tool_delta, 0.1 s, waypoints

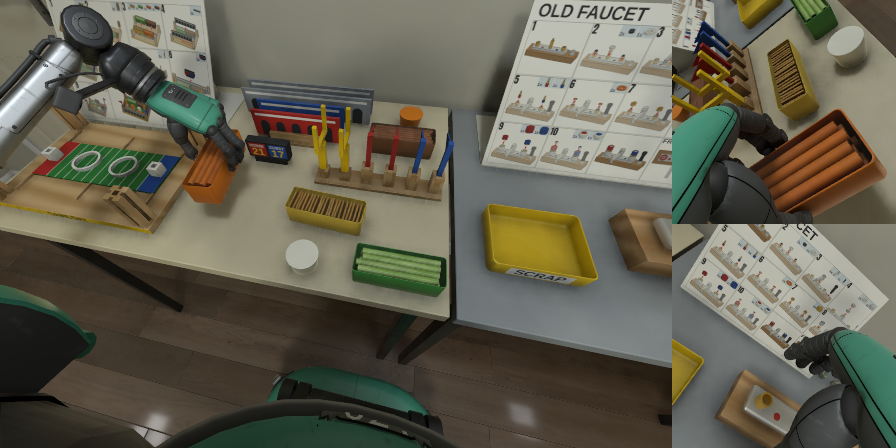R 477 175 161, 0 100 0, 20 0 98, 96, tips 15 -12 123, 21 106 124, 4 106 125, -13 107 122, -28 104 102. L -234 349 378, 0 100 -1, -99 0 13, 49, tips 15 -13 124, 23 -77 125, 6 -77 125, -9 -40 59, -21 -39 53. Base. Head 13 48. Camera 460, -3 83 55, 100 3 0

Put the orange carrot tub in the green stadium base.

R500500500 L501506477499499500486t501478496i499512498m499512497r500499498l500499499 B500499500
